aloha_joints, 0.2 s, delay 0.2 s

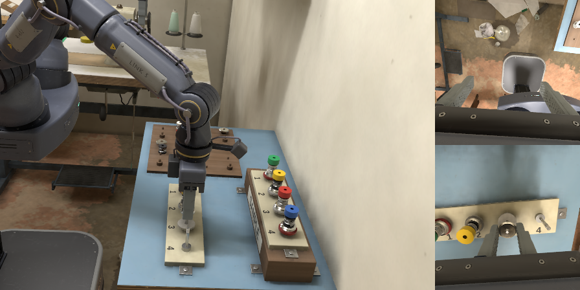R joints 32 40 -1 69 -19 61 -24, 493 -513 913, 0 0 -100, -2 -100 0, 29. L joints -21 1 -4 105 -19 80 21, 356 206 1124, 0 0 -100, 0 -100 0, 110. Torso joints 531. Base. Camera 430 -1270 1451, 13 88 -46, 99 -9 11
[-0.360, 0.020, -0.076, 1.832, -0.340, 1.402, 0.361, 1.00, 0.555, 0.691, -0.016, 1.213, -0.328, 1.067, -0.412, 0.26, 0.531, 0.000, 0.000, 0.000]

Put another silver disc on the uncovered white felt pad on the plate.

[-0.360, 0.020, -0.076, 1.832, -0.340, 1.402, 0.361, 1.00, 0.559, 0.707, -0.018, 1.218, -0.329, 1.044, -0.410, 0.19, 0.531, 0.000, 0.000, 0.000]
